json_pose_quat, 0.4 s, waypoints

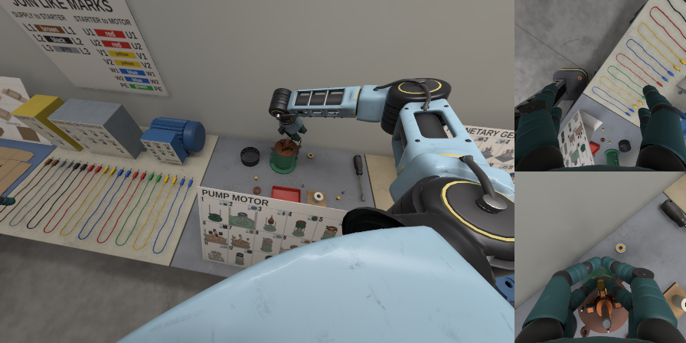R 523 -401 157, 12 -48 -87, -96 -27 2, 0, tips 18 -5 130, 19 8 130, -19 13 131, -19 -12 131. L 399 383 354, 0 0 -100, 100 0 0, 112, tips 19 66 131, 19 -66 131, -19 -66 131, -19 66 131. Base. Head -26 57. Camera 117 -30 686, 48 -24 -84, -43 -90 0
{"right": {"position": [0.523, -0.401, 0.157], "rotation": [0.163, 0.771, -0.582, 0.201], "gripper": 0.000, "thumb": [0.018, -0.005, 0.130], "index": [0.019, 0.008, 0.130], "middle": [-0.019, 0.013, 0.131], "ring": [-0.019, -0.012, 0.131]}, "left": {"position": [0.399, 0.383, 0.354], "rotation": [0.001, -0.707, -0.707, 0.001], "gripper": 0.112, "thumb": [0.019, 0.066, 0.131], "index": [0.019, -0.066, 0.131], "middle": [-0.019, -0.066, 0.131], "ring": [-0.019, 0.066, 0.131]}, "base": [0.000, 0.000, 0.000], "head": [-0.450, 1.000]}

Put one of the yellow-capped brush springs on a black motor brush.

{"right": {"position": [0.522, -0.401, 0.144], "rotation": [0.163, 0.772, -0.582, 0.198], "thumb": [0.018, -0.003, 0.130], "index": [0.019, 0.005, 0.129], "middle": [-0.019, 0.007, 0.129], "ring": [-0.019, -0.006, 0.130]}, "left": {"rotation": [0.000, -0.709, -0.706, 0.000]}, "base": [0.000, 0.000, 0.001], "head": [-0.447, 1.000]}
